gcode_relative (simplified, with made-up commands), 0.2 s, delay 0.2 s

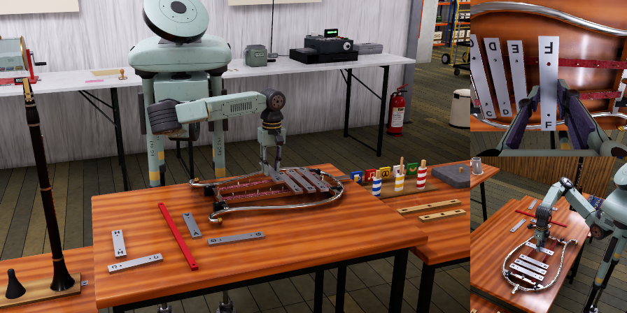R 459 303 99, 0 -1 -100, 21 -98 1, 29. Base. Camera 1964 75 719, -93 6 -35, 8 100 -2

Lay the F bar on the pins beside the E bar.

G91 G1 X-0.2 Y2.3 Z-5.5 A0.0 B0.0 C0.0 S17.6
